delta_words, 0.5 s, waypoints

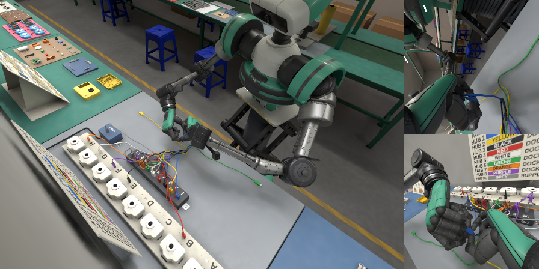R -33 702 607, 69 64 -35, -46 0 -89, 2, tips 17 35 106, 18 60 108, 6 45 63, -10 42 56, -22 42 51. L -37 687 612, -61 74 28, -43 -1 -90, 2, tips 18 -33 107, 19 -56 109, 6 -44 64, -10 -41 57, -22 -41 52. Base. Camera 796, 4 74 67, 100 -6 0

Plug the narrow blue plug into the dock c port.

R right 0 tipleft 1 open 11t500492502i499507500m500499505r500500504l500498502 L right 0 tipaway 0 close 2t503477485i505523483m500499499r500498499l500499499 B500500500
